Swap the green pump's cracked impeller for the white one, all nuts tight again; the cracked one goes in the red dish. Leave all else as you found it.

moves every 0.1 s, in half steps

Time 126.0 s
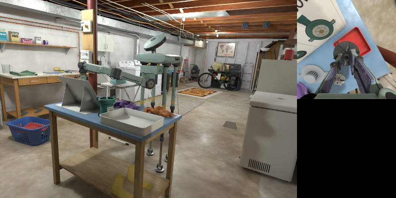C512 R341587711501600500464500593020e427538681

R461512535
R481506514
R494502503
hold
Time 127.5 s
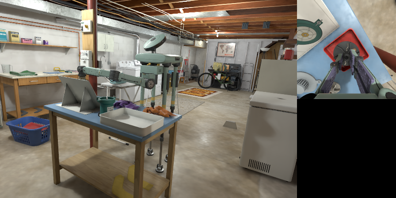C512 R339597715500600500464500593020e424543684

R500526500
R500526498
R500526500
R500522500
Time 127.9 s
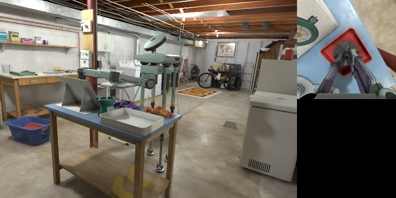C512 R339603714500600500464500593020e423545683

R500518500500500500516
R500510500
R500506500
hold
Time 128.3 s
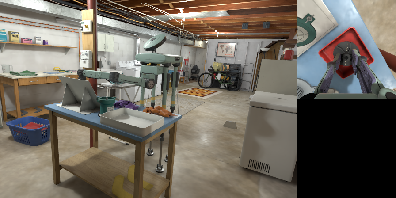C512 R339605714500600500464500593035e423546683

hold
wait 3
R500486500
R504470500
R522454502
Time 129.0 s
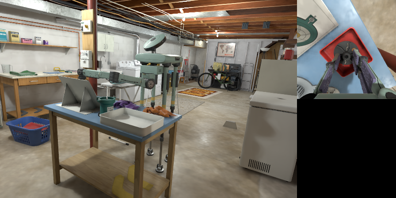C512 R339602714500600500464500593036e424545683

R546452500
R574460500
R594472500
R604486501
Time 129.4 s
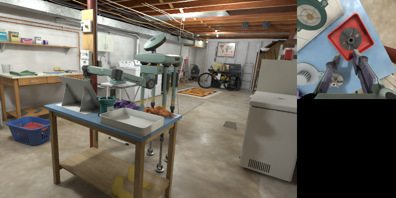C512 R353594715499600499464500593036e433538672

R606494501e564488433
R608500501
R608502501
R602504501
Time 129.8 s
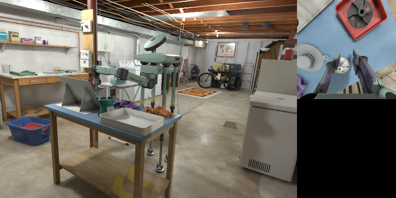C512 R375593715499600499464500593036e446536660

R590504500
R570506500
R546504500
R522502502
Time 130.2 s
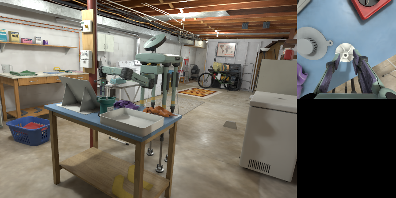C512 R390594715499600500464500593036e456534654

R508502501
hold
hold
hold
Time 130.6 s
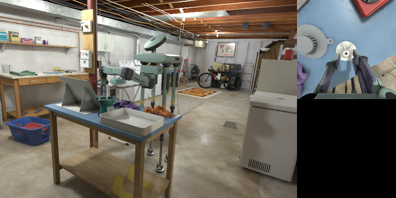C512 R391594715500600500464500593036e456534653

hold
hold
R506512501
R512526501
R510540501
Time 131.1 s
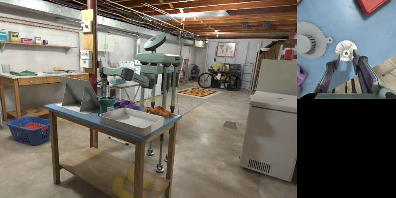C512 R392598716500600500464500593036e457535653

R504544498
R500538498
R500528500
hold
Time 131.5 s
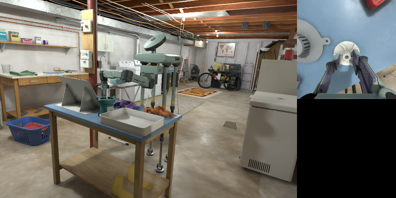C512 R392605715500600500464500593036e456538652

R500504500
R500500500
R500500500500500500464
R500502500
hold
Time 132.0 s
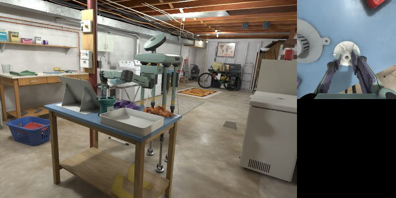C512 R392605715500600500464500593028e456539652

hold
hold
hold
hold
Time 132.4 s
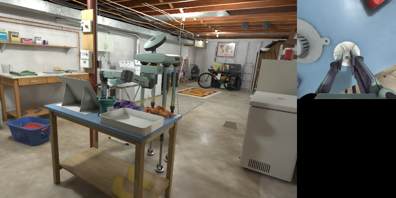C512 R392606715500600500464500593020e456539652

hold
hold
hold
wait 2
R500488500
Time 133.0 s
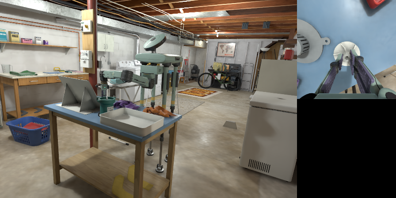C512 R392606715500600500464500593020e456539652

R500476498
R503458488500498500500
R508448473500494500500
R515440447500492500500
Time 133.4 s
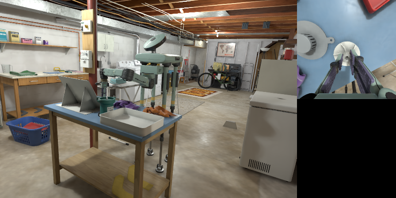C512 R393598713500600500462500593020e459535651

R520438425500490500500
R524440412500488500500e571488474
R526444406500488500500
R528450404500490498500
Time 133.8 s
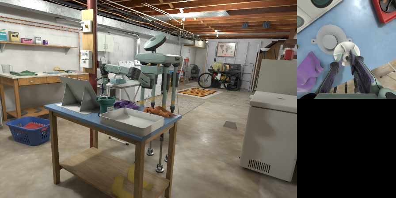C512 R398586696499600500455499589020e474532646

R526454404498492498500
R527456402498492498500
R527460402500490500500
R527460400500490500500
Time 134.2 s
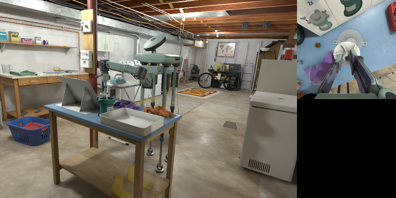C512 R404576676500600501450499586020e487531644

R527462402498490500500
R529462400498490500500
R529462398498490500500
R529464398500490498500
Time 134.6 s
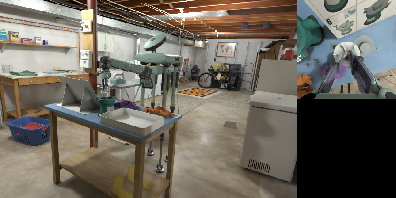C512 R410568655500600500444499583020e497530643

R527466398498490498500
R527470400498490500500
R529470396498490500500
R529474398498490500500
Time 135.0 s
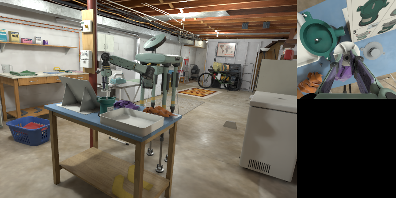C512 R416562634500600501438499578020e501529643

R527480398498490500500
R527492402498488500500
R524504412498488500500
R517518437498490500500
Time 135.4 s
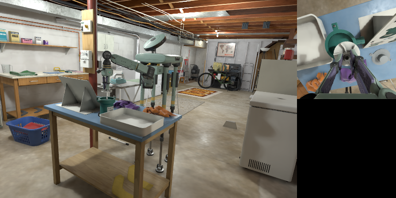C512 R421559616500600501432500574020e501529643

R507526466498494500500
R501520488
hold
hold
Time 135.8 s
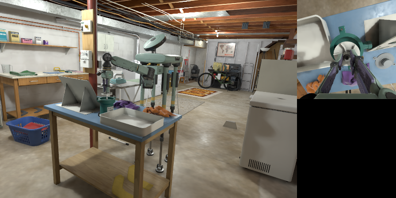C512 R422563610500600500430500571020e501530643

R500500500
hold
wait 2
R500508500500494500500
R500518500500490500500
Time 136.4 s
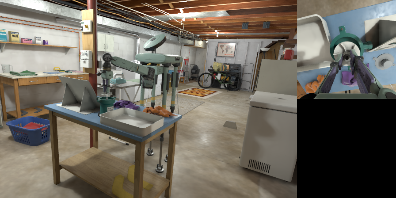C512 R423564610500600500428500569020e502531642

R500522500500492500500
R500522500
R500522500
R500522500e505516494
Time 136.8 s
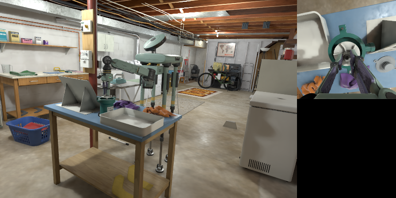C512 R422569609500600500426500568020e503533642

R500518500e505516494
R500516500
R500510500
hold
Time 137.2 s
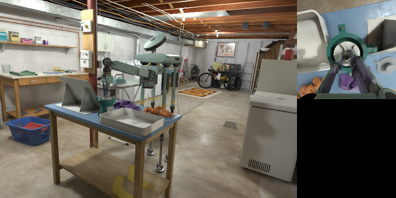C512 R422571610500600500426500568020e503535641

hold
hold
R500506500
R500514500
R500520500
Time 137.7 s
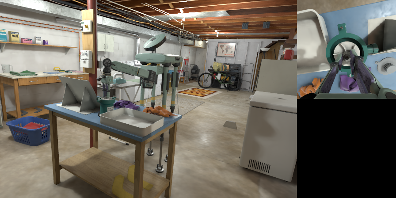C512 R422573610500600500426500568020e504536641

R500518500500498500516
R500512500
R500506500
hold
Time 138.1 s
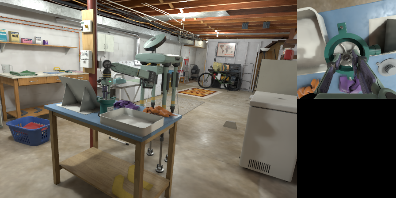C512 R422576609500600500426500567036e504537640

hold
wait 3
R500486500
R500470502500502500500
R501450514500512500500
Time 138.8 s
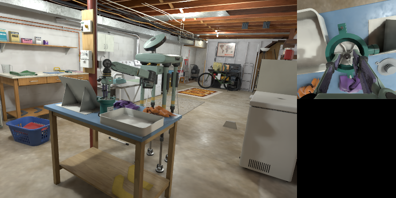C512 R422573610500600500426500567036e504536641

R499444530500522500500
R497456558500530500500
R497476586500534500500
R495502600500534500500
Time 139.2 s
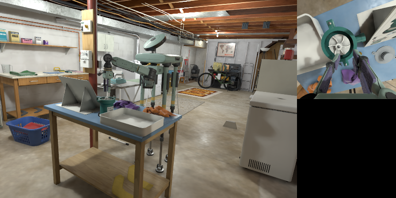C512 R422564618500600500438500579036e505532642

R496524598502532500500
R496550590502532500500
R497570576502534498500e516514497
R497588556502534500500e514518495
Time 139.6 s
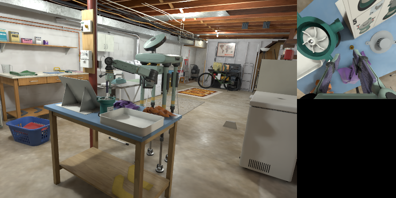C512 R421573639500600499461501592036e509534641

R499596538502532500500
R500596522502528500500
R499588514502526500500
R499564506502518500500
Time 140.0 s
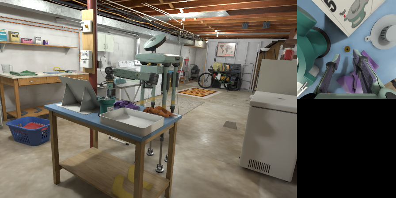C512 R421592645500600500481500598036e510542639

R500542504500512500500
R500522500500506500500
hold
hold
